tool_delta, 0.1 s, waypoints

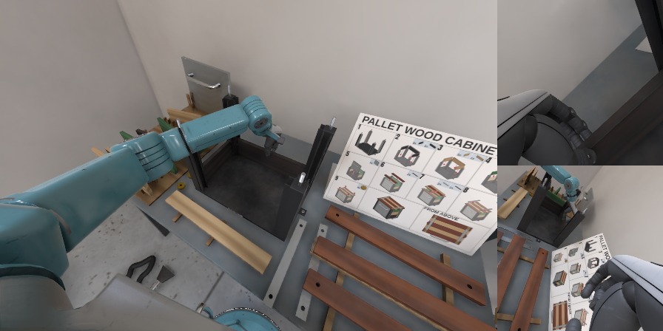R 573 223 33, 0 100 0, -49 -1 87, 19, tips 17 23 106, 17 71 107, 6 44 74. L 78 470 486, -4 100 -6, -53 -7 -84, 9, tips 14 -34 124, 23 -58 125, 6 -58 125. Base. Head 20 49. Camera 563, 0 75 66, 100 0 0

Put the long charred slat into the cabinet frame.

R499503500500500500499t500500501i500500500m500500499 L498500503499500500491t501481493i498510496m499510495 B500500500 E495501
